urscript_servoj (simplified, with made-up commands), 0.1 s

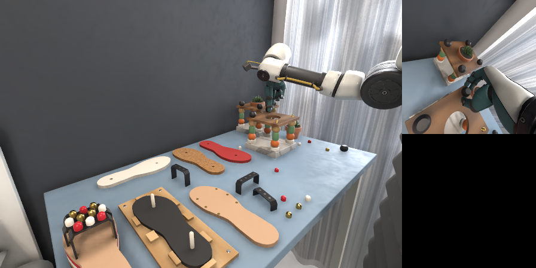R joints 23 17 79 -19 -89 67, 495 -452 147, -1 0 -100, 27 -96 -1, 26, tips 16 26 124, 24 66 125, 6 66 125, -11 43 57, -22 41 51. Torso joints 439. Base. Camera 234 409 346, 55 -77 -33, -82 -57 -4
servoj([0.4046, 0.2957, 1.3805, -0.3261, -1.5578, 1.1697])
rq_move(187)
set_thumb([0.016, 0.026, 0.124])
set_index([0.024, 0.066, 0.125])
set_middle([0.006, 0.066, 0.125])
set_ring([-0.011, 0.043, 0.057])
set_little([-0.022, 0.041, 0.051])
set_torso([0.439])
set_base([0.000, 0.000, 0.0000])

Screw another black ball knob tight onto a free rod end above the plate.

servoj([0.2612, 0.4283, 1.5667, -0.0151, -1.3513, 0.7593])
rq_move(184)
set_thumb([0.016, 0.025, 0.124])
set_index([0.024, 0.067, 0.125])
set_middle([0.006, 0.067, 0.125])
set_ring([-0.011, 0.041, 0.061])
set_little([-0.021, 0.040, 0.054])
set_base([0.000, 0.000, 0.0001])
